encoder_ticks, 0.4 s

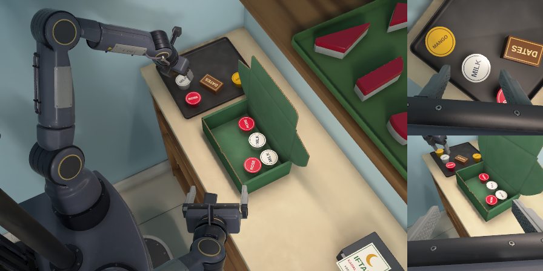R joints -3 -8 -2 128 53 38 74, 389 -96 285, 47 72 -50, 87 -49 10, 110. L joints 28 28 7 97 132 -34 45, 508 439 84, 29 21 -93, 57 -82 0, 74. Torso joints 522. Base. Camera 230 -465 1194, 18 49 -85, 90 -44 -6
2011,1960,2023,3510,2649,2486,2895,110,2368,2362,2132,3154,3553,1656,2556,74,522,0,0,2048

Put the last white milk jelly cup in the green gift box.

2011,1960,2023,3510,2649,2486,2895,110,2363,2431,2099,3139,3508,1713,2598,74,522,0,0,2048
